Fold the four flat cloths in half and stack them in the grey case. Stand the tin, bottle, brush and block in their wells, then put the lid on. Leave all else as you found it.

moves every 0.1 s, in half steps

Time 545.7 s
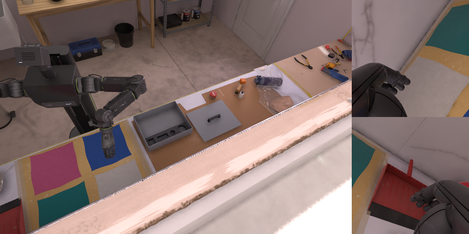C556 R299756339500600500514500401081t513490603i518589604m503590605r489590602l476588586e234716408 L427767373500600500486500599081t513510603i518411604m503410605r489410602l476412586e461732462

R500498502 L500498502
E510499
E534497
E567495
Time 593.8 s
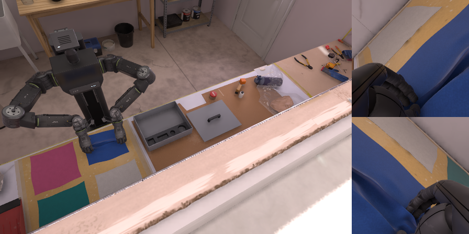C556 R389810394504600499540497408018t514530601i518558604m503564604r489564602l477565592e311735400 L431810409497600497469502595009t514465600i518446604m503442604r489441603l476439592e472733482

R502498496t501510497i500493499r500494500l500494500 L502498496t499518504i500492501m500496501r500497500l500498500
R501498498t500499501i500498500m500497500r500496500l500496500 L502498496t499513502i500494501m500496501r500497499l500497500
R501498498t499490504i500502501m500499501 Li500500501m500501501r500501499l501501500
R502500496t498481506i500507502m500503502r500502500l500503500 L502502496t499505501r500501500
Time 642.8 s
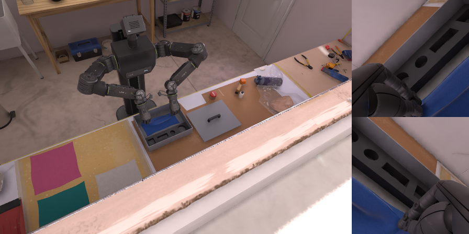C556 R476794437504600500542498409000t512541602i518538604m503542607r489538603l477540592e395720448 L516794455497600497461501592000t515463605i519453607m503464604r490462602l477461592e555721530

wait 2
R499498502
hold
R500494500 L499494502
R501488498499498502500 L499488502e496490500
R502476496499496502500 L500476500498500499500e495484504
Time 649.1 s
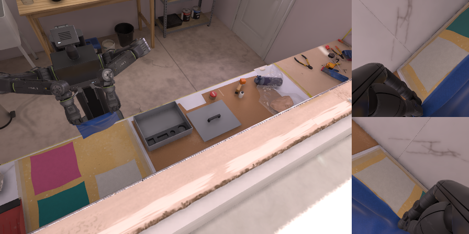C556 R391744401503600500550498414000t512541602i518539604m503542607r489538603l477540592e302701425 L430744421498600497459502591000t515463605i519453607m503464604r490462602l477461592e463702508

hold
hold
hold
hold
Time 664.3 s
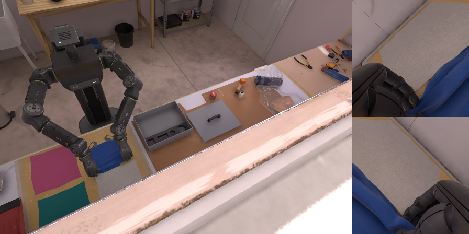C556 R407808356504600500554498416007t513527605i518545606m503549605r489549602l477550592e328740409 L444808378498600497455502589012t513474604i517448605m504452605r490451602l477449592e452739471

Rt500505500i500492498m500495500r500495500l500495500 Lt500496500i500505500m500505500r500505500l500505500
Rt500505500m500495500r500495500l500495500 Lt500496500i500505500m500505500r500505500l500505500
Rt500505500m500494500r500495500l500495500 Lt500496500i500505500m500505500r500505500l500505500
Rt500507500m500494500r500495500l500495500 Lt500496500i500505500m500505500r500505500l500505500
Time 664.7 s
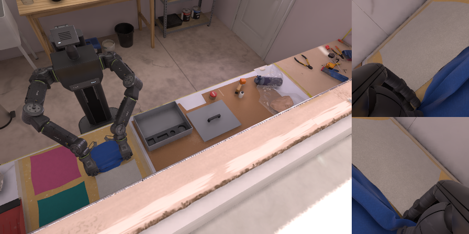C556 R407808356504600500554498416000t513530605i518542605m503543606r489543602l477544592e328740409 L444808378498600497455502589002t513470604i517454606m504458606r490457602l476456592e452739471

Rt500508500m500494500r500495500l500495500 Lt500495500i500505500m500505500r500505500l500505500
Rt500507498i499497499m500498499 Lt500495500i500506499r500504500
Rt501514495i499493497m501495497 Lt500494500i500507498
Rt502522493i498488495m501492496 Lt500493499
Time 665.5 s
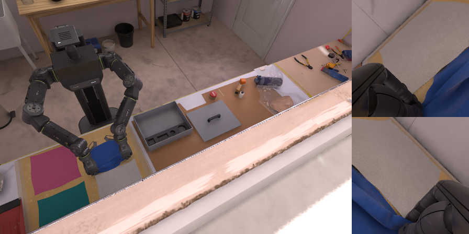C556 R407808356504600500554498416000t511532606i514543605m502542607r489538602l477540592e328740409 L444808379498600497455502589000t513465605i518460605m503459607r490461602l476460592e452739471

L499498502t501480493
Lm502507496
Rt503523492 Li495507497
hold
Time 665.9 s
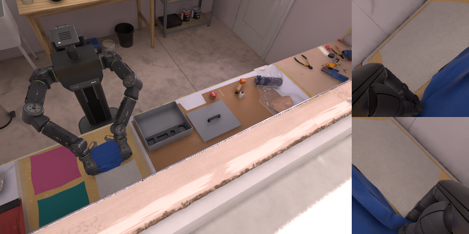C556 R407808356504600500554498416000t511532606i514543605m502542607r489538602l477540592e328740409 L444808378498600497455502589000t512460604i520461604m504461606r490462602l476460592e452739471

hold
Li500509496
hold
hold
R498494504 L499492502
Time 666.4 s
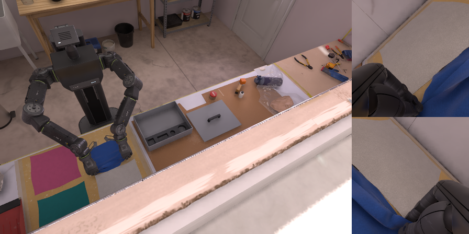C556 R407808356504600500554498416000t511532606i514543605m502542607r489538602l477540592e328740409 L444808378498600497455502589000t511460604i518461604m504461606r490462602l476460592e452739471

R498488504 L500486504t503485494
R498480504 L500478504e499490502
R500474504 L500474504e497486501
R500470504499500502500 L501472503e497488501
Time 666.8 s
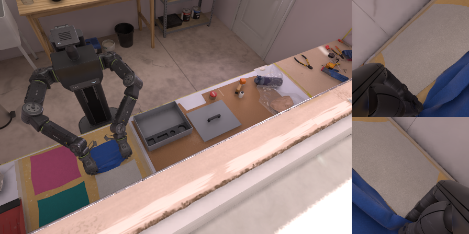C556 R406806356504600500554498416000t511532606i514543605m502542607r489538602l477540592e327739409 L444806379498600497455502589000t511460604i518462604m504461606r490462602l476460592e452737471

R500470504 L501470503e499490502
R500472504 L501472503e500490504
R501476503 L501478503t501503500i499497501m499497499r500496500l500498500e499494502
L500484504l500496500e500498500
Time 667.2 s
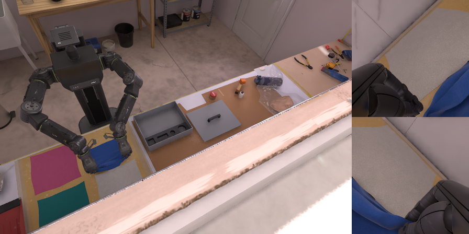C556 R407801357503600500554498416000t511532606i514543605m502542607r489538602l477540592e327737410 L444801379498600497455502589000t511460604i518461605m504461605r490461602l476459592e453735472

Li500497501m499497500r500497500e498498499
L499496502t501504501i501498501
R498498504 Lt500503500
Lt500504500m499498501
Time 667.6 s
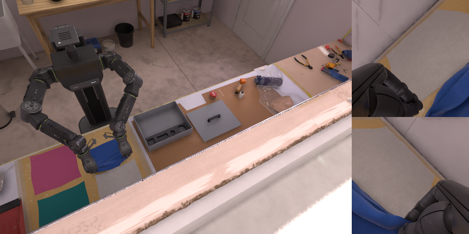C556 R407800357504600500554498416000t511532606i514543605m502542607r489538602l477540592e327736410 L444800379498600497455502589000t511460603i519459605m503459605r490458602l476456592e453734472

hold
Lt500502500i501499500
Lt500501500
Lt500500499i501499500m499499501
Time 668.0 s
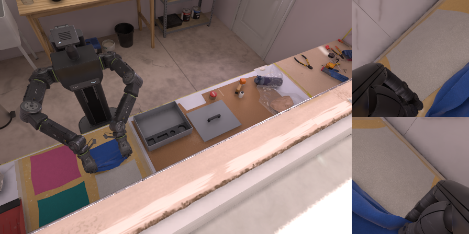C556 R407800357504600500554498416000t511532606i514543605m502542607r489538602l477540592e327736410 L444800379498600497455502589000t511460602i519460605m502459605r490458602l476456592e453734472

L498498504497500501500t500503500i501497501m499497501r500498500l500498501
Lt499514502i501488503m498489502r499489501l499491501
L497498505t499524502i502480502m499480501r499482501l499485501
L496500507t500523501i499484500m500481500r500481501l501483499
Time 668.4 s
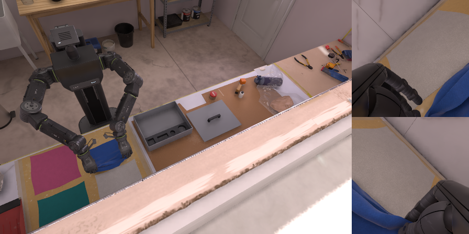C556 R407800357504600500554498416000t511532606i514543605m502542607r489538602l477540592e327736410 L444800379497600496455502589012t510472604i521448607m500448607r489447603l475447593e453734472

L496502507t501514500i499487499m500488500r500489499
L495504509m501494500r501495499l501493499
L495504509i499496499
L495506509i499499499m502499499
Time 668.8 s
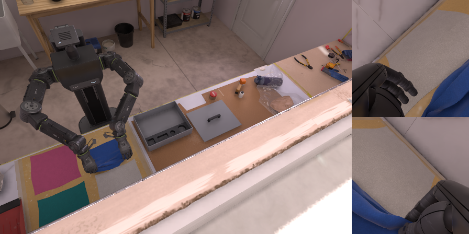C556 R407800357504600500554498416000t511532606i514543605m502542607r489538602l477540592e327736410 L443801379497600496455502589038t511486603i520436606m501436607r489436602l477435592e453734473

L496508507t501499501i499500500m501500499
L497510505
L497512505t502499501i499501500m501501500
L498512504
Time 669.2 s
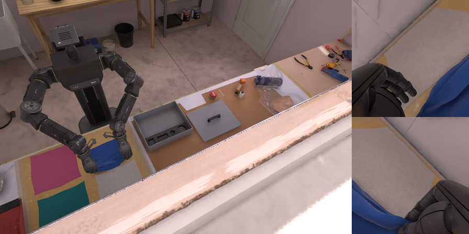C556 R407800357504600500554498416000t511532606i514543605m502542607r489538602l477540592e327736410 L443802380497600496455502589038t512485604i519436606m503436606r490436602l477434592e454734473

L498516504
L499518502
L499522502
L499524502
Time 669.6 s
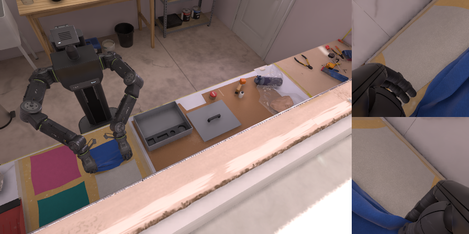C556 R407800357504600500554498416000t511532606i514543605m502542607r489538602l477540592e327736410 L443805380497600496455502589037t513485605i518436606m503436606r490436602l477434592e454736472

L498522504
L500518504
L500512504
L501508503
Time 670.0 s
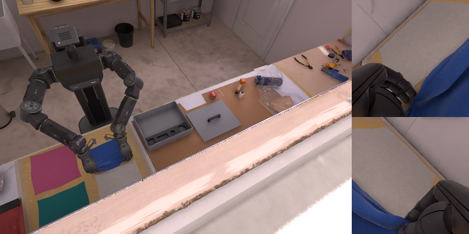C556 R407800357504600500554498416000t511532606i514543605m502542607r489538602l477540592e327736410 L443809380497600496455502589037t513485605i518436606m503436606r490436602l477434592e454738472

hold
hold
hold
Lt499499500i500502500m500502500r500501500l500501500
Lt500495500i500506500m500506500r500505500l500505500
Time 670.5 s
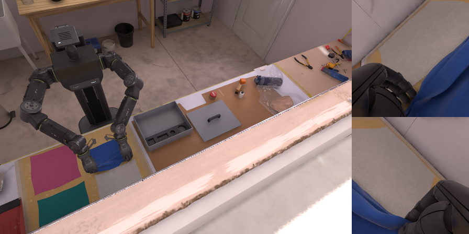C556 R407800357504600500554498416000t511532606i514543605m502542607r489538602l477540592e327736410 L443809380497600496455502589035t513485605i518438606m503437606r490437602l477435592e453739472

hold
Lt500495500i500506500m500506500r500506500l500505500
Lt500495500i500506500m500506500r500506500l500505500
Lt500495500i500506500m500506500r500506500l500505500
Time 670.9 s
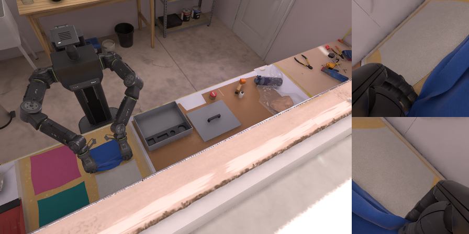C556 R407800357504600500554498416000t511532606i514543605m502542607r489538602l477540592e327736410 L443809380497600496455502589024t513481605i518444606m503444606r490443602l476441592e453739472

Lt500494500i500506500m500506500r500506500l501505500
Lt500494500i500507500m500506500r500506500l501505500
Lt500494499i500507499m500506499r500506500l500505500
Lt500493499i500507499m500506499r500506500l500505500
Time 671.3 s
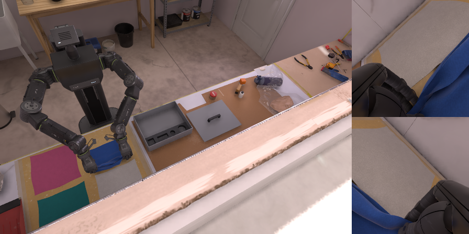C556 R407800357504600500554498416000t511532606i514543605m502542607r489538602l477540592e327736410 L443809380497600496455502589009t513474605i518454605m503453606r490452603l477448592e453739472

Li500506500m500506500r500506500l500505500
Li500505500m500505500r500506500l500505500
Lt499495500i499506499m500506500r500506499l500505500
Lt500494500i499506498m500506499r500505499l500505500
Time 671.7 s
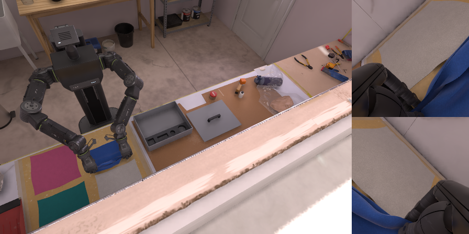C556 R407800357504600500554498416000t511532606i514543605m502542607r489538602l477540592e327736410 L443809380497600496455502589003t513473605i518457606m503458606r490459602l477455592e453738472

Ll500505500
L498502504t502480492i499511495m501507496l500505500
Lt504466482i497520490m501511493
Lt506457473i496525486m502514491
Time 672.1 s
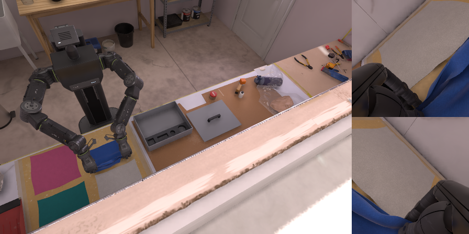C556 R407800357504600500554498416000t511532606i514543605m502542607r489538602l477540592e327736410 L443809380497600496455502589000t513471605i519459605m505458606r490461602l476460592e453738472

Li495524486
hold
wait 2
L501496503
L501492503
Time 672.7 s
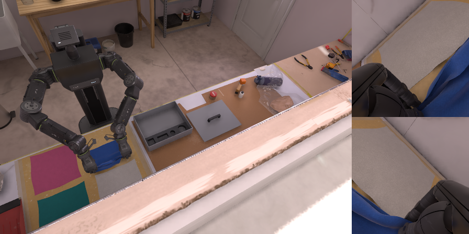C556 R407800357504600500554498416000t511532606i514543605m502542607r489538602l477540592e327736410 L443809380497600496455502589000t513471605i518459605m502459606r490461602l476461592e453738472

L502484501
L502476501
L502472501502500501500
L500472500e494486499
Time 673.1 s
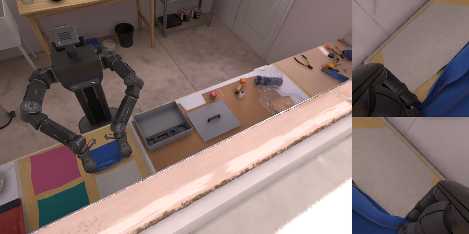C556 R407800357504600500554498416000t511532606i514543605m502542607r489538602l477540592e327736410 L443806380497600496455502589000t513471605i518459605m502459606r490461602l476461592e454737472

L500470500
L500472500
L501476503501502498500
L501480503
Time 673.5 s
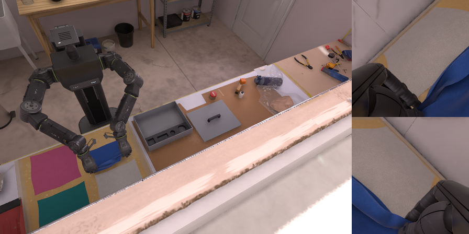C556 R407800357504600500554498416000t511532606i514543605m502542607r489538602l477540592e327736410 L443802380497600497455501589000t513471605i518459605m502459606r490461602l476461592e453734472

L501486503
L501492503500500500500
hold
L499498502
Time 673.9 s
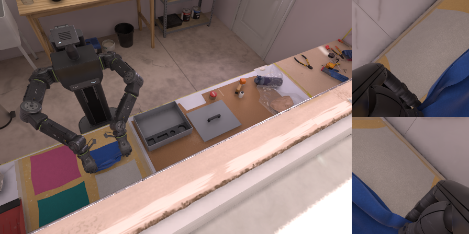C556 R407800357504600500554498416000t511532606i514543605m502542607r489538602l477540592e327736410 L444800380497600497455501589000t513471605i518459605m502459606r490461602l476461592e454734473

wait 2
R500494504 L499494502
R500490504 L501490503
R499484506 L503484504
R499480506500502500500 L503480504
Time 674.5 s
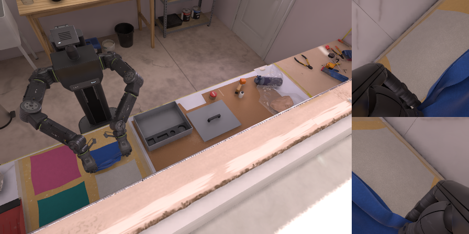C556 R407799357504600500554498416000t511532606i514543605m502542607r489538602l477540592e327735410 L444799380497600497455501589000t513471605i518459605m502459606r490461602l476461592e454733473

R500474509 L503476504500502500500
R500470509 L503472504
R502464510500502500500 L504468504
R502462510500504500500 L505464503498502499500
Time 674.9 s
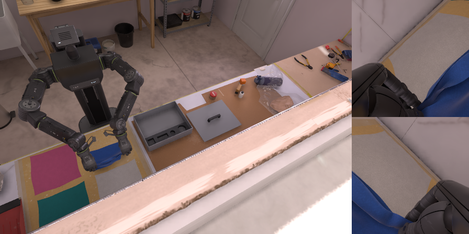C556 R407795358504600500553498416000t511532606i514543605m502542607r489538602l477540592e326733410 L445795380497600497456501590000t513471605i518459605m502459606r490461602l476461592e454732474

R502456510 L505458503
R500452509 L505454503500502500500
R501448507500502500500 L504450502500502500500
R499444506e503476508 L503446499e493480501
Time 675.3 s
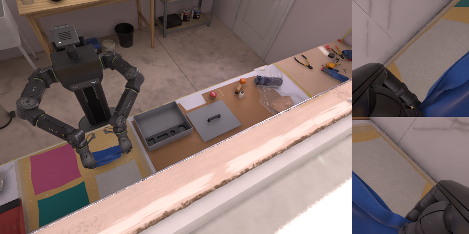C556 R407788359504600500552498415000t511532606i514543605m502542607r489538602l477540592e326730411 L446789380498600497457502590000t513471605i518459605m502459606r490461602l476461592e455729475

R500440504e504474509 L503442499e491478500
R501436503e506476510 L501436498e489478499
R501430498e509478509 L502432496e489480499
R502428496 L502434496e487482498
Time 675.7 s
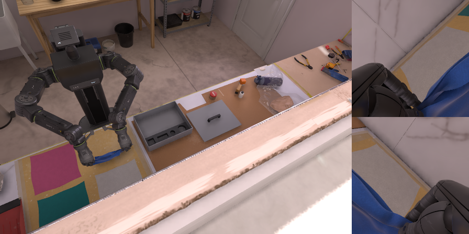C556 R408779359504600500552498414000t511532606i514543605m502542607r489538602l477540592e326725412 L446780379498600497457502590000t513471605i518459605m502459606r490461602l476461592e454725476

R502434496 L502440496
R501446498 L501452498
R498472504 L498476504
R497496510 L495500511
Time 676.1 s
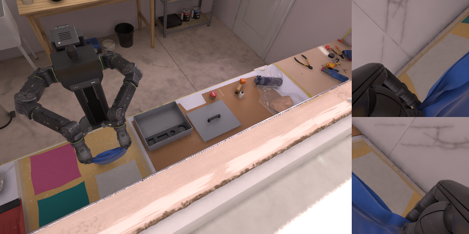C556 R408768358504600500552498414000t511532606i514543605m502542607r489538602l477540592e327722413 L447770378498600497457502590000t513470605i518458605m502459606r490461602l476461592e453722476

R491522518 L490522520
R486536527 L488536528
R482538536 L485538535
R479536541 L480534539
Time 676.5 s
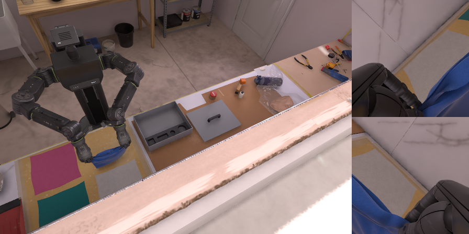C556 R406773362504600500552498414000t511532606i514543605m502542607r489538602l477540592e323722413 L445775382498600497457502590000t513470605i518458605m502459606r490461602l476461592e455722478

R476534544e471494499 L477530542
R476532544 L477532542e512494515
R477534542 L479534541
R479536541 L480534539
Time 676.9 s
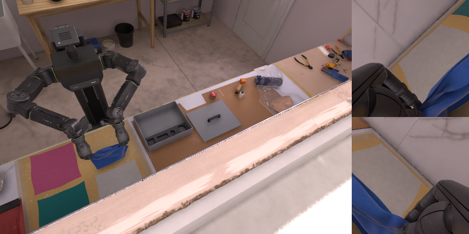C556 R403779368504600500552498414000t511532606i514543605m502542607r489538602l477540592e318721413 L441780388498600497457502590000t513470605i518458605m502459606r490461602l476461592e458721482

R480538539 L481536537
R480538539 L481536537
R480540539 L481538537
R478540538 L481538537
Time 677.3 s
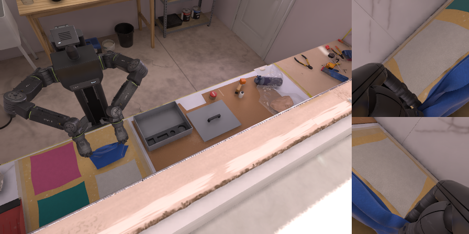C556 R400785374504600500552498414000t511532606i514543605m502542607r489538602l477540592e314722412 L438787394498600497457502590000t513470605i518458605m502459606r490461602l476461592e460722484

R480540539 L482538536
R480538539 L480536535e505506503
R478538538 L479536537e506504505
R478536538e487506498 L480534539
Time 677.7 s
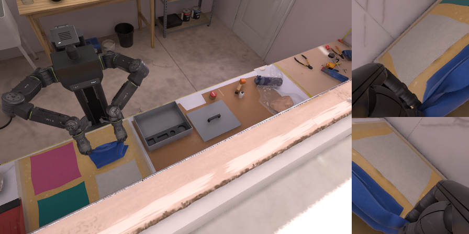C556 R397791380504600500552498414000t511532606i514543605m502542607r489538602l477540592e311723412 L436792399498600497457502590000t513470605i518458605m502459606r490461602l476461592e462723485

R479536541e492506498 L480532539
R479534541 L480532539
R479534541 L479532541
R479532541 L479530541
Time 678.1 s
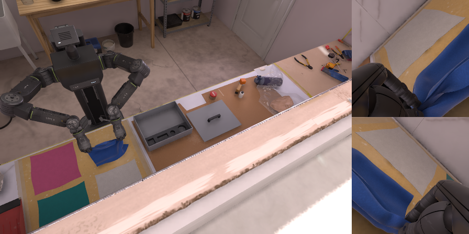C556 R393798387504600500552498414000t511532606i514543605m502542607r489538602l477540592e309724411 L432799406498600497457502590000t513470605i518458605m502459606r490461602l476461592e463724486

R479530541 L480530539
R478528538 L481528537
R479526537 L480524535
R483524534 L481522533
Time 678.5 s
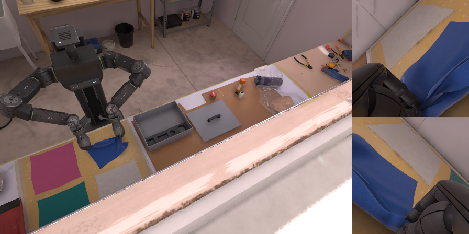C556 R390803393504600500552498414000t511532606i514543605m502542607r489538602l477540592e307727411 L429803412498600497457502590000t513470605i518458605m502459606r490461602l476461592e465726487

R485522530502500501500 L485518530e499506497
R486518529e498506499 L486516527
R487514525e498504499 L488514523
R489512521e498504499 L490512520
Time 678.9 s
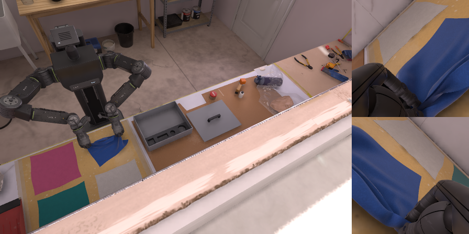C556 R387806397504600501552499414000t511532606i514543605m502542607r489538602l477540592e306728410 L427806416498600497457502590000t513470605i518458605m502459606r490461602l476461592e465727487

R491510518e496502498 L491510518
R493508514 L493506514
L495504509
hold
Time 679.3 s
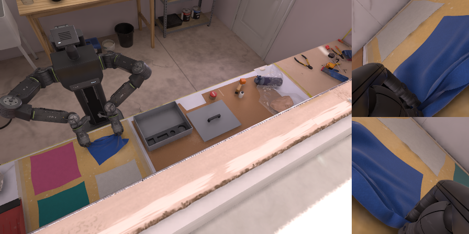C556 R386808400503600501552499414000t511532606i514543605m502542607r489538602l477540592e305729410 L426808419498600497457502590000t513470605i518458605m502459606r490461602l476461592e465727487

hold
R499500502
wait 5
R499500502498500499500t503520493i502488496m501494497r500501500l500501500 Lt505461477i497522487m502512493r500499501l500498500
R498502504t502508497i503497499m501503499r500508501l498507501 L498498504500502500500t503477490i499507497m501501497r499491501l498492501
Rt502493499i503511501m500514500r499516501l498518501 Lt500501498i500490500m500487499r499485501l499484501
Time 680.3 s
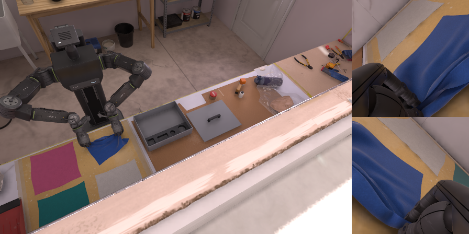C556 R386808400504600500552498414000t512531606i515543605m502543607r489541602l476542592e305729410 L425808419498600497458502591000t513470605i518457606m503458606r489459603l476458592e465727487

R498500504t501487498i502517500m500515499r500522501l500520500 Lt500512500i500483501m500483500r499481500l501480500
R498498504t500485499i501518500m501512499r500515500 L498498504t500516500i499481499m501483499r501486500
R497496505t500491499i501511499m501508499r501507499l502506499 Lt500512501i499488499m501491500r501492499l501493499
Rt500497500i500504500l501503499 L497496505t500504500i500497499m500497500l500497499
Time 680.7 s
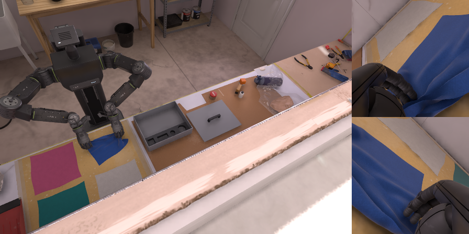C556 R386808400504600500552498414026t512519605i518559606m503557606r489560603l476561592e305729410 L425808419498600497458502591028t513480604i518440606m503440605r489441603l477439592e465727487

hold
R498498504 L499498506m500501500
R497496505 L500496504
R497492505 L500492504
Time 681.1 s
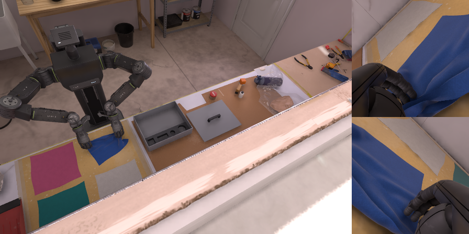C556 R385808401504600500552498414031t513518605i517561606m503561605r490561602l477563592e305729410 L425808420498600497458502591031t513482604i518439605m504439605r489439602l476437592e466727487

R497486505 L498486504
R498476504 L498478504
R499468502 L498470504
R501462498 L500462500
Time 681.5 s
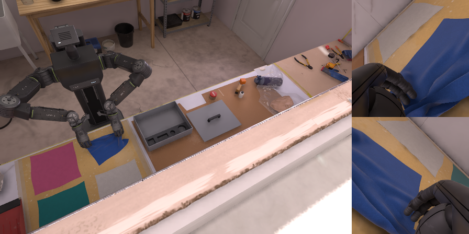C556 R385805401504600500552498414031t513518605i517561606m503561605r490561602l477563592e304727411 L425805420498600497458502591031t513482604i518439605m504439605r489439602l476437592e466725488

R503460495 L503460495
R506462488 L506462488
R512464481 L510464480e494480504
R515470474 L515470474e493482501
